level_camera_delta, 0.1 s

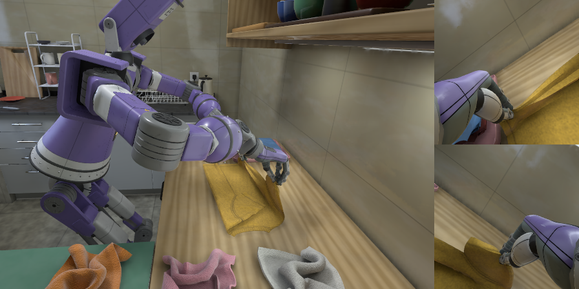R 209 409 717, 26 97 5, 95 -26 18, 0, tips 15 39 125, 21 52 126, 5 50 126, -12 47 122. L 138 475 1004, 15 99 3, -97 15 -19, 0, tips 15 -40 125, 19 -54 126, 4 -49 127, -12 -47 122. Base. Camera 528, 1 38 92, 100 -4 0

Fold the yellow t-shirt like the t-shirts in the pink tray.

R469499494501499494500t502525490i499486494m500493497r500500500 L489499498501500497500t503477491i500515494m500509495
